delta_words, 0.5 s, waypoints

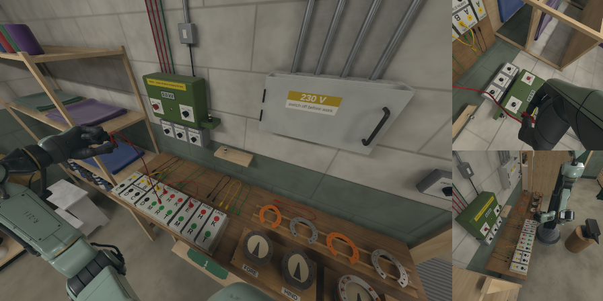R -377 296 428, 87 18 46, -46 0 89, 0, tips 24 42 128, 25 67 130, 8 54 76, -13 52 67. Base. Head -62 38. Camera 839, 0 62 79, 100 0 0

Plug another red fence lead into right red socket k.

R left 2 down 1 away 1 tipaway 0t503525485i506477482m500500500r500500500 B477500500
